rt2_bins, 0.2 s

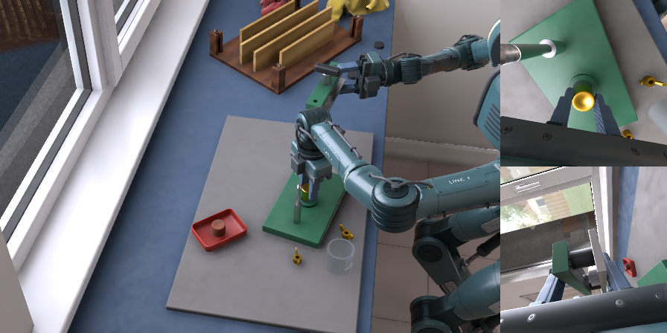R 500 -137 215, 91 41 0, 0 0 -100, 52. L 514 117 79, -1 -1 -100, -61 79 0, 31. Base. Camera 429 1337 1305, 13 -71 -69, -98 -19 1

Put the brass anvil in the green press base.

0 128 128 128 128 128 128 227 128 128 127 128 128 128 255 128 128 128
